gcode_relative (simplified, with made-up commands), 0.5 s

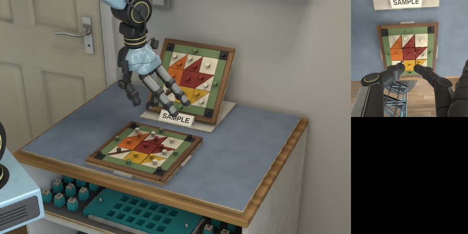R 571 100 187, 9 4 -100, 39 -92 0, 20, tips 0 -23 176, 30 125 157, 0 20 178, -30 124 157. Base. Camera -130 -1101 864, 49 73 -47, 82 -57 -2

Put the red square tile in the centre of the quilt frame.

G91 G1 X-1.5 Y-0.6 Z17.5 A0.0 B0.0 C0.0 S19.8
